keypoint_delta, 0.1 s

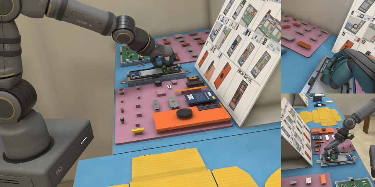R 31 331 969, -1 89 46, 100 -1 4, 0, tips 15 30 91, 16 48 91, 6 37 55. Base. Camera 352, -6 39 92, 99 14 0

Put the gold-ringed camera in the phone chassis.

R500504498500498504500498504t500503498i500497499m500500500 B500500500
